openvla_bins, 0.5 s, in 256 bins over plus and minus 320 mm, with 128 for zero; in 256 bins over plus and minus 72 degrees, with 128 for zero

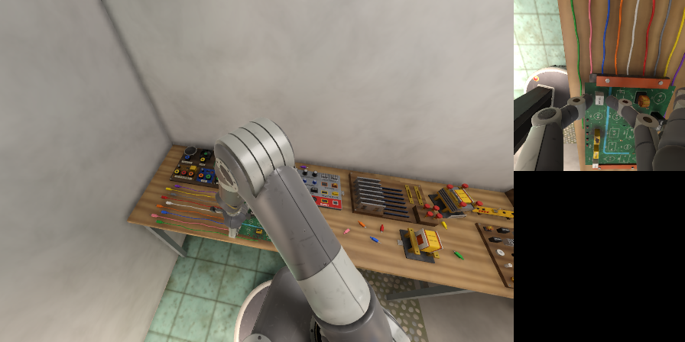R -87 248 909, 1 57 82, 24 -80 55, 22, tips 0 -24 176, 30 125 157, 0 21 178, -30 125 157. Base. Head 26 53. Camera 930, 0 -59 -80

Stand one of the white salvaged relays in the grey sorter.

128 129 130 128 128 128 37 128 128 128 128 128 128 128 128 128 128 128 128 128 128 128 128 128
